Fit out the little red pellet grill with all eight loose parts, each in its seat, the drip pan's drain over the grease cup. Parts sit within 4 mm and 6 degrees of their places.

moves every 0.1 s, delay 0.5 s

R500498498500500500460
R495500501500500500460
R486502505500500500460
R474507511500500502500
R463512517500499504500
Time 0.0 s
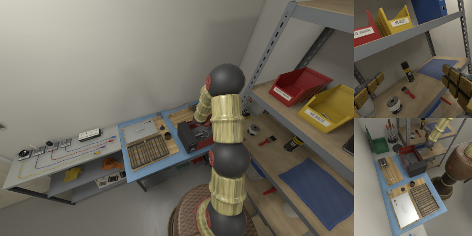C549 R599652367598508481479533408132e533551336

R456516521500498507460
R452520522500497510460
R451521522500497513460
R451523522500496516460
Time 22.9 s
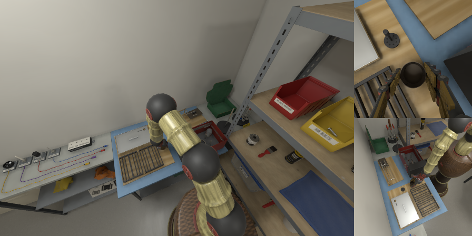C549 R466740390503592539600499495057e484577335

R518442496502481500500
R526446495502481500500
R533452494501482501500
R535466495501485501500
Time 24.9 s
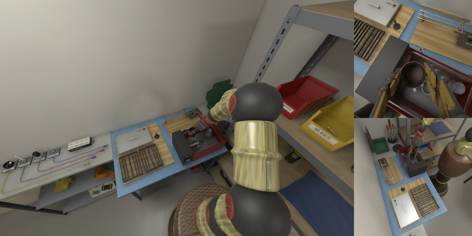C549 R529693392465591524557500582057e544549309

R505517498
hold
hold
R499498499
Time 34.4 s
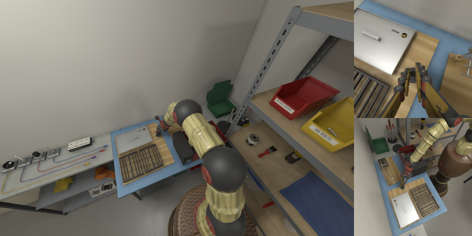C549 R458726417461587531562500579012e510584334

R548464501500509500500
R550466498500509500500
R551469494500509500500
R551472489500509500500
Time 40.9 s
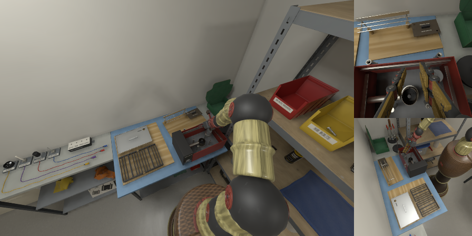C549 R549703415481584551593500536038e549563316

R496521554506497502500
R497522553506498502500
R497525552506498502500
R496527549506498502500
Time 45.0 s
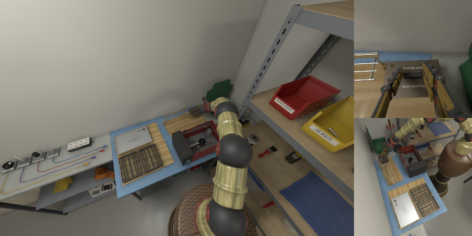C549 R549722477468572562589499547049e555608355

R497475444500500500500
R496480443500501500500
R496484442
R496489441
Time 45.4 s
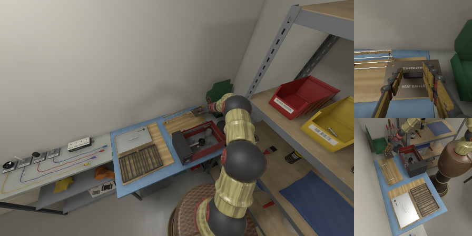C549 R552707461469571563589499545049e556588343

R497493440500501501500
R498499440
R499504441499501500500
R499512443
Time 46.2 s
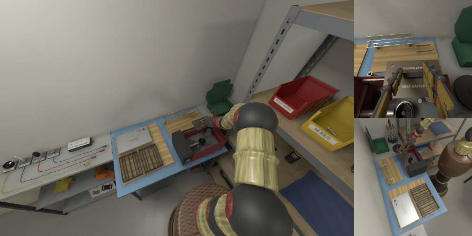C549 R550697416471570565591499542049e552567311

R500522492
R500510498
R500501497
hold
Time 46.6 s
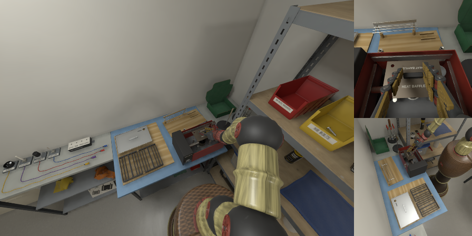C548 R550706398472570565591499541049e551568301

hold
R500504499
R500512500
R500514500
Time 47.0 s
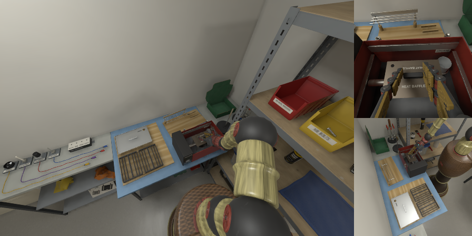C549 R550716394472571564591500541049e553574304

R500510499
R500506498
R500505497
R500506498
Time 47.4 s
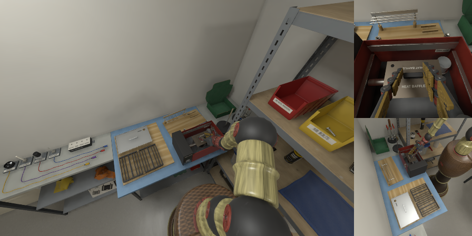C548 R550717395472571564591500541049e553575305

R499506498
R500503498
hold
hold
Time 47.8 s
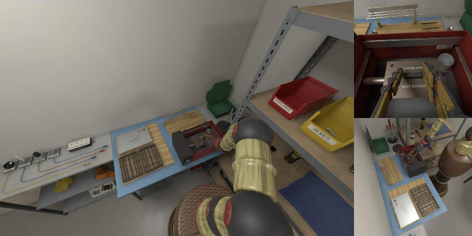C549 R550722395472571564591500541049e554579306

R499497498
R499498498500500500513
hold
hold
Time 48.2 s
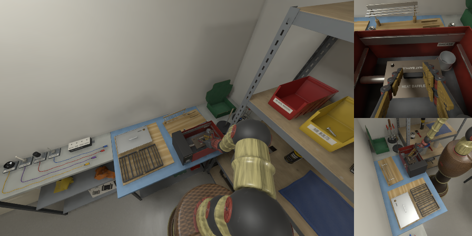C549 R550725395472571564591500541049e555582307

hold
hold
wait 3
R500497499
R500489499
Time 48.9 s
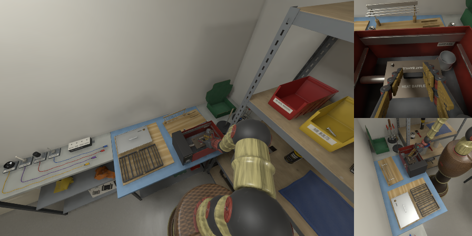C549 R550725395472571564591500541052e555582308

R499479499
R493467501
R485461503500500500535
R472459509
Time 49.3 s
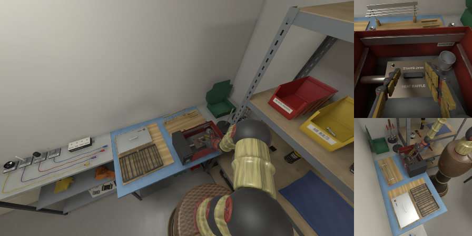C549 R550725395472571564591500541062e555582308

R460463512
R452466513499500500500
R449468513
R449469512499499500500
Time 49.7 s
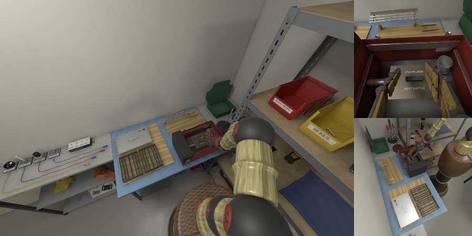C549 R549716395472571565592500540062e553576305

R449471511499499500500
R449471511499499500500
R448474509499499500500
R446476508499499500500
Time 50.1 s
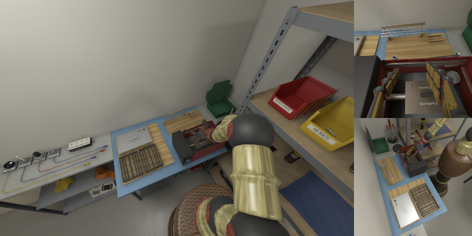C549 R533701401473572564592499540072e544566300

R445479506499500500500
R443483504499500500500
R443487501499499500500
R443493498499499500500
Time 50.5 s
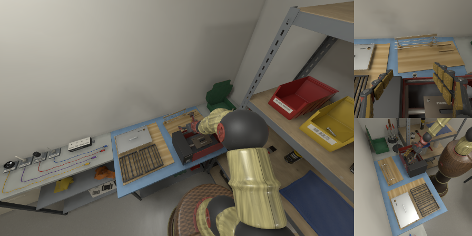C549 R512690406473573563592499540097e536559297

R442499497
R443506495499499500500
R444512493
R446518493
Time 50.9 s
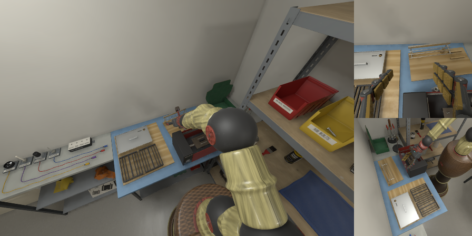C549 R489683408474574561592499540098e528556296

R448522493
R450526494499500501500
R452529495e468529517
R453532497499499500500
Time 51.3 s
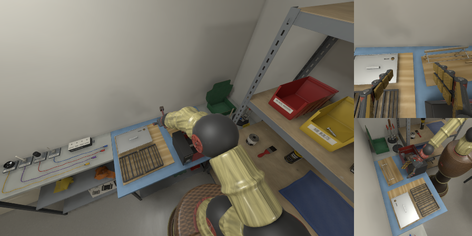C549 R462684408474576560591499541098e518564296

R454533498
R454534499
R456535498
R457536499
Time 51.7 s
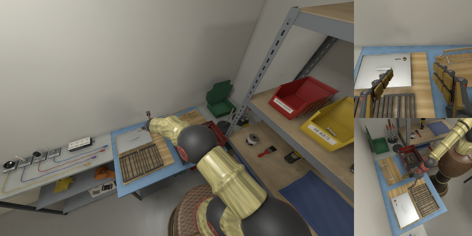C549 R443693406474577559592500540098e511574298

R458536501500499501500
R462535502
R468532502
R478525501
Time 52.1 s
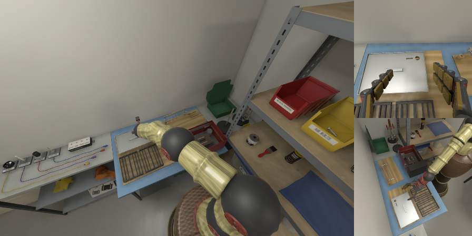C549 R424708405475577558591499541097e499586303

R487516501
R496507501
R500501501
R502498500500500500500
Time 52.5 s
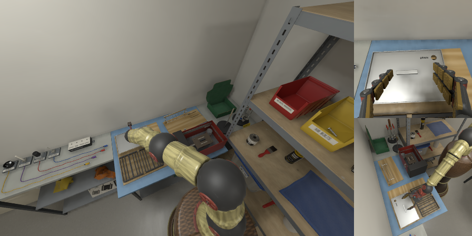C549 R407723406475578558591499541097e487601309

hold
hold
hold
hold
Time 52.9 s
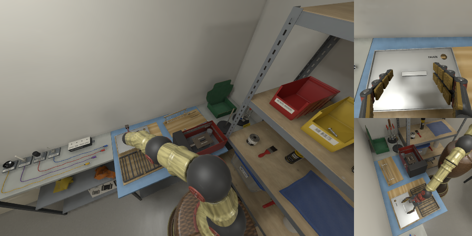C549 R402729406474577558591500541097e482610311

R503498500
R504498500
hold
hold
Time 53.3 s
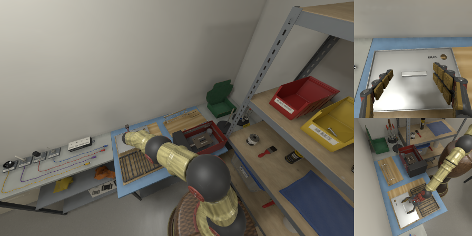C549 R401729406474578558591500541097e481610311

hold
R500506502
R498515505500500501500
R498522506
R498521506501500501470
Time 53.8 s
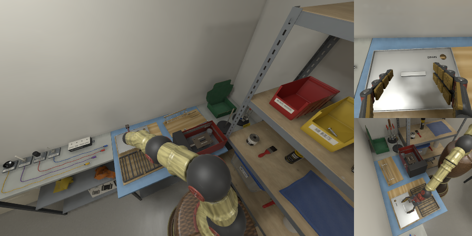C549 R402730407474578558591500541098e481610311

R499517504
R501513502
R501505501
hold
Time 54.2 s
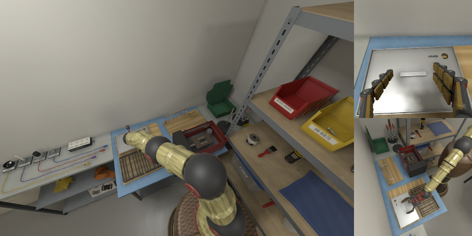C549 R401734408474578557591500541097e480613313

hold
hold
hold
hold
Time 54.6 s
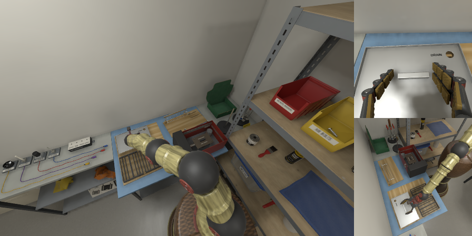C549 R400741410474577558591500541091e479621314

R503489499
R507479500
R517467503
R529461505
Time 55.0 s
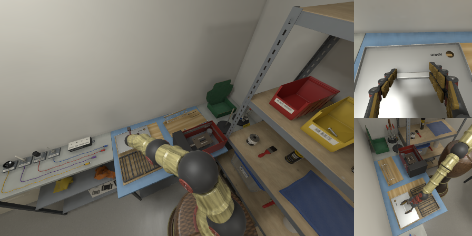C549 R400742410474577558591500541079e479622314

R539458507
R544458508
R546459508
R547461508
R548461507
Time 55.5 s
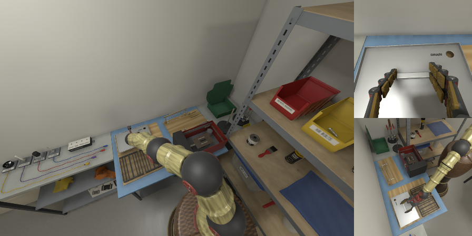C549 R404736410474577558591500541079e482616313

R549461506
R550462505
R551464504499501500500
R552466502
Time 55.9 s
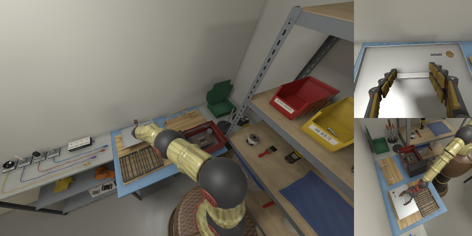C549 R419721413473577558591501542079e492600312

R552467501
R554471498
R555473495
R557478491
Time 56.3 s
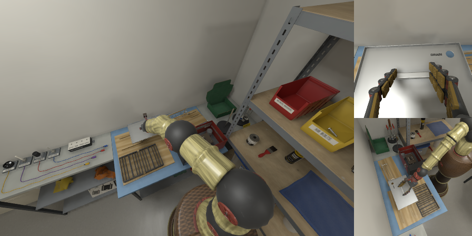C549 R441705416473577558591500542079e505580310

R558481489
R559487486
R558489486
R558493485
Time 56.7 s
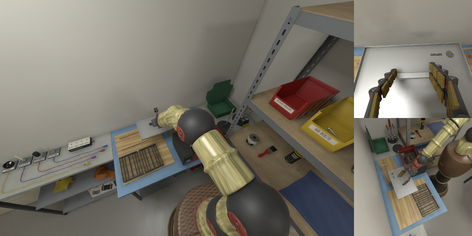C549 R459695416473577557591501541079e513569308

R559494485
R559496484
R559497485
R559498485
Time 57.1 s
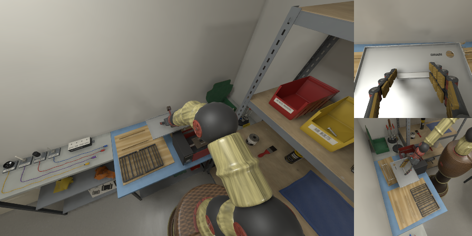C549 R481688411473577558591501541079e523559303

R559500486501501499500
R559503486
R558506486
R557510486500501500500
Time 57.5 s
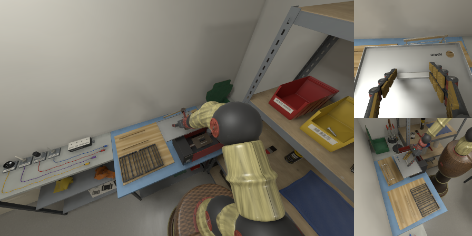C549 R504687405473577557591501541079e532554297

R554515487
R546522489
R535527491
R520526493
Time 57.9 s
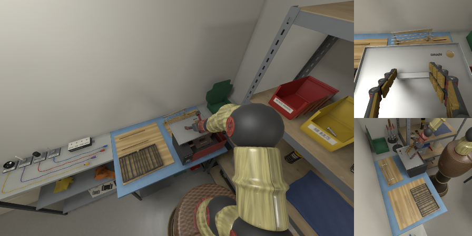C549 R527688399474577558591500541079e540552295

R508519496
R501509498
hold
hold
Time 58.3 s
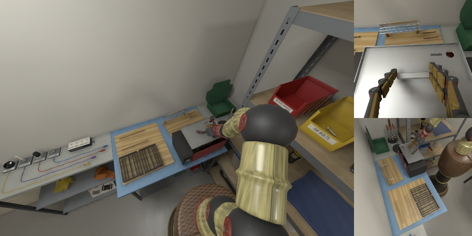C549 R548694394473577558591501541079e549556297

hold
hold
hold
hold
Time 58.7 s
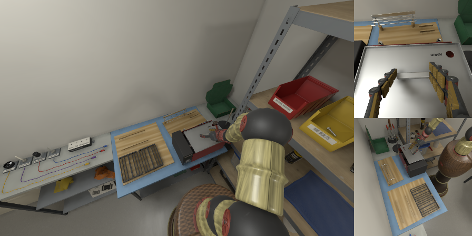C549 R554704393474577558591500540079e552562300

R498498498
hold
R498497498
hold
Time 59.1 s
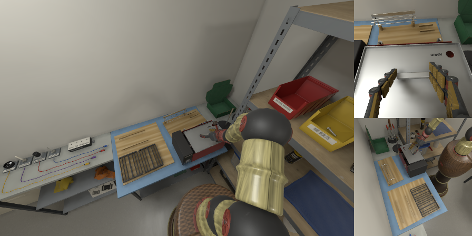C549 R554704393474577558592500540079e552562300

hold
R495502503
R491505508
R490508508
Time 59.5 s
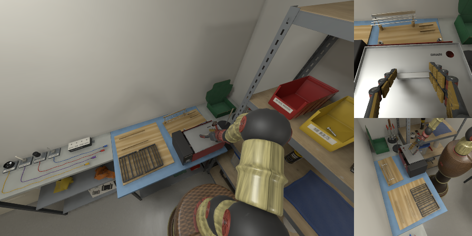C549 R553704393474577558592500540079e552562300

R493508505500500499500
R497511500
R499510498
R500511497
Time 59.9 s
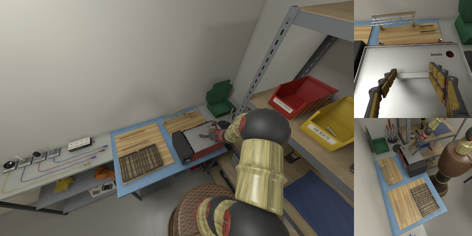C549 R552705394474577558592500540079e552562301

R500511498
R499513498
R499513499
R499513498
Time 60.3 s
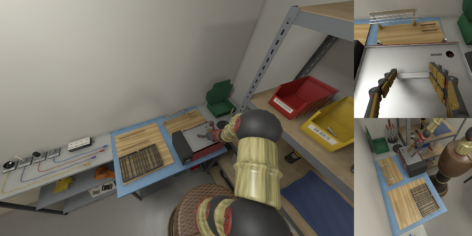C549 R550710396475578558592500540079e551566303

R500511498
R500506498
hold
hold
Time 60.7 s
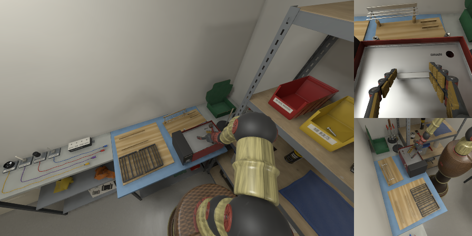C549 R550715396475577558592500540079e552571306

R499499499500500500510
hold
hold
hold
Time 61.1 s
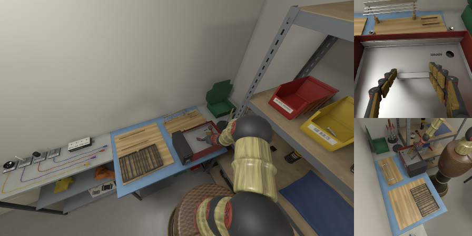C549 R550720396475577558592500540079e552575307

hold
hold
R500497498
R500489498
R499478499
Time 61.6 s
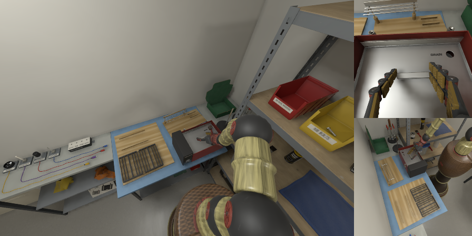C549 R550720397475577558592499540079e552576307

R495466499
R489459497500500500460
R474460495499500500460
R459465493499499500460
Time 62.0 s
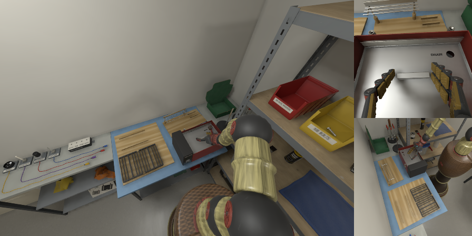C549 R550720396475577558592500540090e552575307

R448473491498499500500
R444478490
R443482490498499500460
R443483489499499500460
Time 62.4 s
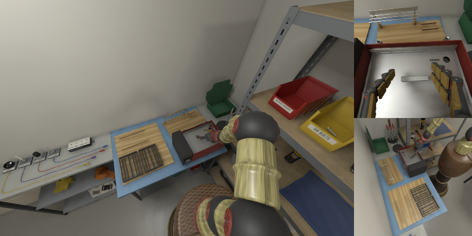C549 R548709396475577558592499540090e550566303

R444485488499499500460
R444489486498499500462
R445493484e483496494
R445497482499499500500
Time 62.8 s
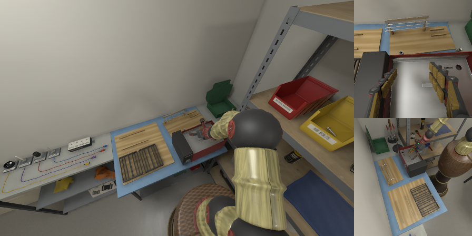C549 R530697394476579557592500540075e541557295

R447504477499499500500
R448507475
R451512471499499501500
R453514472
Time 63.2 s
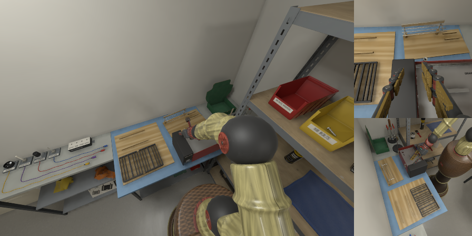C548 R507692389476580555592499540040e533554288

R460517475
R465518479
R468520481
R465525480
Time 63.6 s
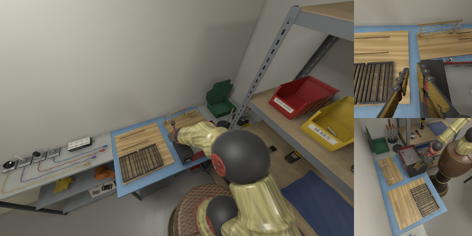C549 R484693381477581554591499541020e529559279

R464533479499500500500
R466540481
R471544487
R480545493
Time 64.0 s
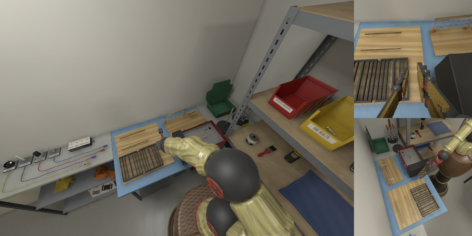C548 R466699372477581553591499541020e525568277

R488540499
R494530501
R499519502
R502508501
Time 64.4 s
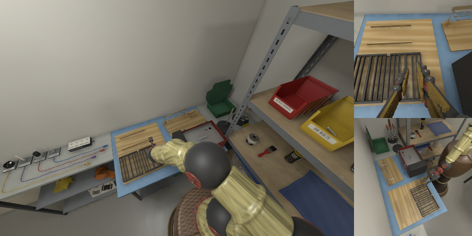C548 R452713364477582553591499541020e513573284

hold
hold
hold
hold
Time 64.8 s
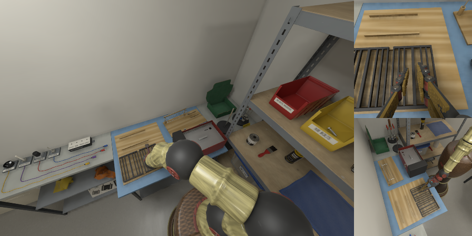C549 R445730363477582552591499541020e503584291

hold
R502498500
R503498500
hold
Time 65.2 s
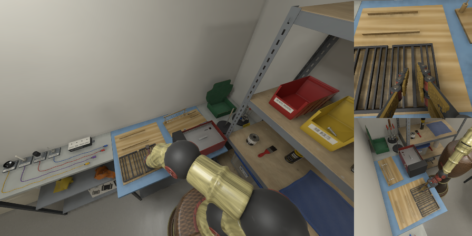C548 R445732363477582552591500541020e502586292

hold
hold
R500507502501499501500
R498517504
